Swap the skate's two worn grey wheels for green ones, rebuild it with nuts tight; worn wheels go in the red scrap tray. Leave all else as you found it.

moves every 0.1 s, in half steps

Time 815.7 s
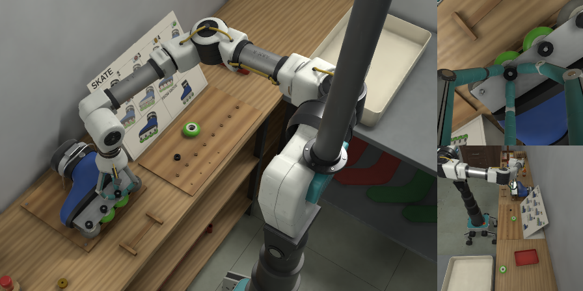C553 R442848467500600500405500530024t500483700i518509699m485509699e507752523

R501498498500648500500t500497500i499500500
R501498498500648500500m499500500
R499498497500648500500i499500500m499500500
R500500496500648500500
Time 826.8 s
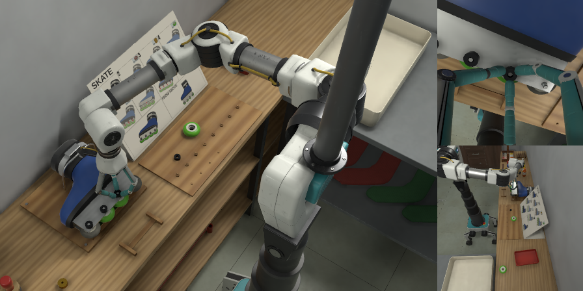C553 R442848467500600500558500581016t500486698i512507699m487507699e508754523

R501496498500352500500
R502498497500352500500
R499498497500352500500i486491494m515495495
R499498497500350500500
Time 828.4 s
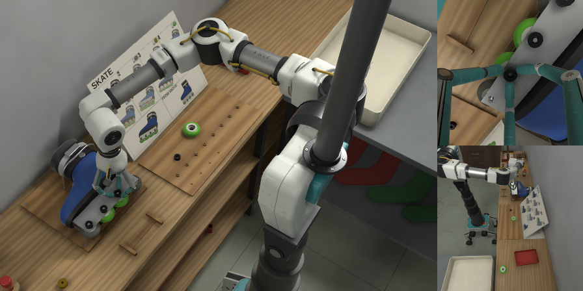C553 R442848467500600500420500560024t500482699i515509700m483509700e507752523

R499498497500648500500
R500498496500648500500i501500500m500501500
R500498496500648500500t500499500
R502498497500650500500
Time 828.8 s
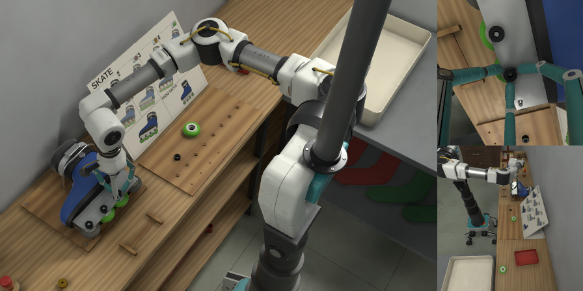C553 R442848467500600500496500600026t500481700i517510699m483510699e507753523

R501498498500650500500
R501500498500648500500
R501498498500648500500
R501498498500648500500
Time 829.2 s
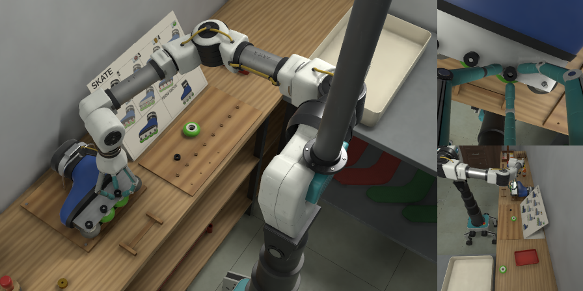C553 R442848467500600500575500566027t500480699i517510699m483510699e508754523

R501498498500648500500
R501498498500648500500
R500498496500648500500
R500498496500650500500
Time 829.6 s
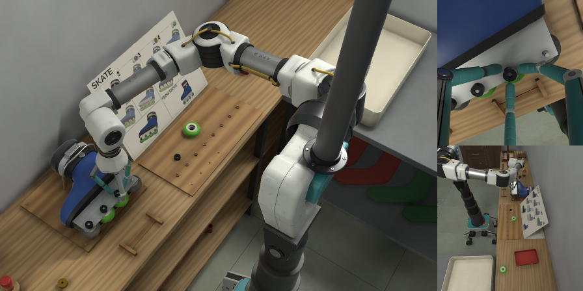C553 R442848467500600500598500483027t500480699i517510699m483510699e508756523

R500498496500650500500
R501498498501648498500e499508497
R501498498501648498500
R501498498500648500500
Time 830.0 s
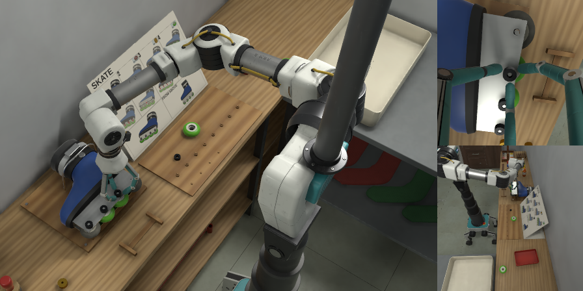C553 R442848467500600500548500412027t500480699i517510699m483510699e508757523

R499498497500648500500
R501498498500648500500t500505500i496498500m504498500
R501500498500648500500
R501498498500622500500t500505500i496498500m504498500
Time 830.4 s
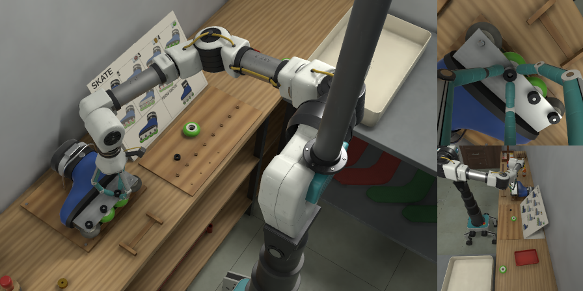C553 R442848467500600500462500407020t500484700i514508699m486508699e509760523

R500498496500576500500t500505500i496498500m504497500
Rt500503499i497498499m503497499
Rt500506498i492495497m508494497
Rt500510496i487493495m513491494
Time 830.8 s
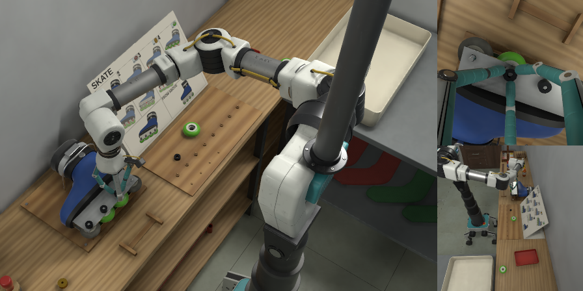C553 R442848467500600500434500425018t500485700i513507699m487509700e509761523

Rt500511496i487493495m513491494
R501498498500472500500
R501498498500426500500m512491495
R501496498500382500500t500509497i490494496m510492496e496480502
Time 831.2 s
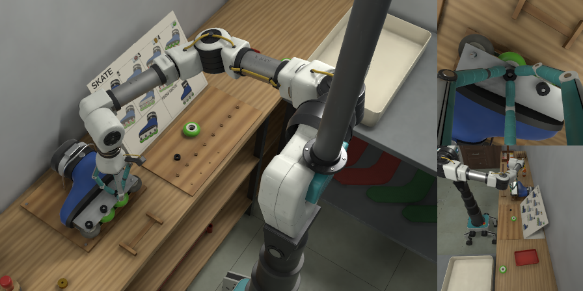C553 R442848467500600500447500415016t500486699i512508699m487507699e509761523

R501496498502360501500t500507498i493494497m509494497
R499496497502354501500i494494497
R499498497500352500500t500508498i492492497m511494496
R499498497500352500500t500509497i491492496m513493495
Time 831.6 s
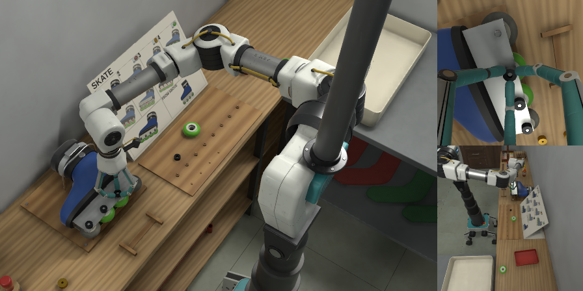C553 R442848467500600500529500404017t500485699i512508699m487507699e508757523

R499498497500350500500t500511496i489491495m514492494
R501498498502350501500m513492495
R502496497500352500500
R502496497500352500500
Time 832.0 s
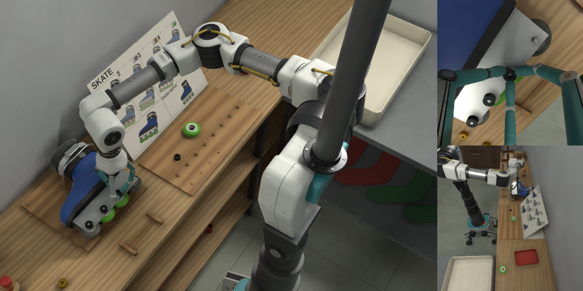C553 R442848467500600500593500462016t500486699i512508699m487507699e508756523

R500496496500352500500
R500498496500350500500
R500498496500352500500
R502496497500352500500
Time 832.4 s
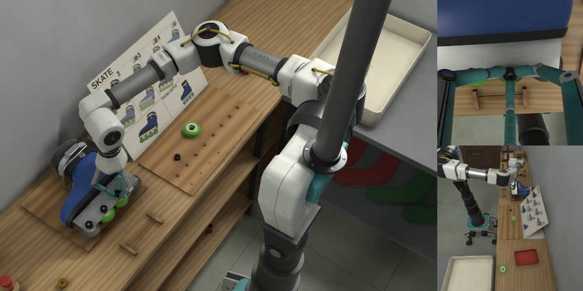C553 R442848467500600500588500548016t500486699i512508699m487508699e508755523

R502496497500352500500
R502496497500350500500i490490496
R502498497500350500500
R502498497500352500500
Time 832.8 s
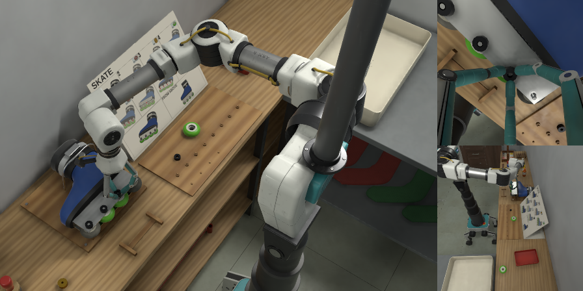C553 R442848467500600500517500599016t500486699i512507699m488508699e507754523

R502498497500352500500
R502496497500352500500
R502496497500350500500
R502498497500350500500
